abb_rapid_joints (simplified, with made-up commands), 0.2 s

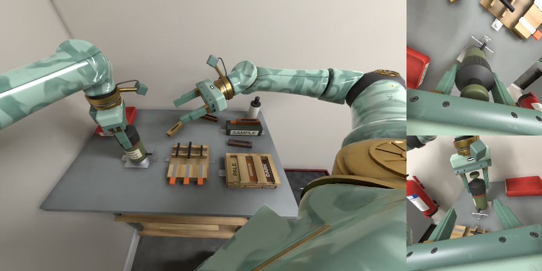R joints 79 79 -74 116 -43 44 -83, 479 -206 181, 29 91 -31, 95 -30 -1, 73. L joints 105 -1 -90 65 130 -112 -4, 541 -45 119, 0 0 -100, -96 29 -1, 59. Torso joints 263. Base. Head -37 47. Camera 161 -47 448, 55 -41 -73, -60 -80 0
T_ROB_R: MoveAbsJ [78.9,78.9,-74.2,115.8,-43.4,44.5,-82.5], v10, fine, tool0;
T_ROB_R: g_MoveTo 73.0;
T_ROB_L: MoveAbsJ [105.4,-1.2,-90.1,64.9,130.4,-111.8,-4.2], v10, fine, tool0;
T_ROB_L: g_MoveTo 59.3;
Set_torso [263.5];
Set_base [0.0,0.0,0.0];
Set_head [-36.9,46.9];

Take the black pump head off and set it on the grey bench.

T_ROB_R: MoveAbsJ [78.9,78.8,-74.1,115.6,-43.3,44.7,-82.7], v10, fine, tool0;
T_ROB_L: MoveAbsJ [108.2,-1.9,-95.1,63.7,133.7,-107.4,20.2], v100, fine, tool0;
T_ROB_L: g_MoveTo 49.2;
